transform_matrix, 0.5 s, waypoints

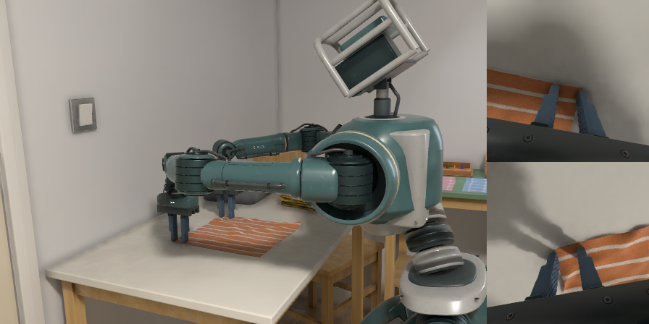R 541 -179 794, 1 -1 -100, -100 6 -1, 26. L 559 62 794, 0 1 -100, 100 -5 0, 26. Base. Camera -169 1098 1237, 44 -88 -19, -90 -44 -4
right matrix: -0.062 -0.998 0.007 0.541 -0.998 0.062 -0.006 -0.179 0.005 -0.007 -1.000 0.794; gripper: 0.026
left matrix: 0.052 0.999 0.003 0.559 0.999 -0.052 0.011 0.062 0.011 0.002 -1.000 0.794; gripper: 0.026
base: 0.000 0.000 0.000

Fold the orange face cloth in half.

right matrix: -0.061 -0.998 0.006 0.540 -0.998 0.061 -0.006 -0.179 0.006 -0.006 -1.000 0.791; gripper: 0.025
left matrix: 0.051 0.999 -0.007 0.557 0.999 -0.051 0.014 0.061 0.014 -0.008 -1.000 0.791; gripper: 0.022
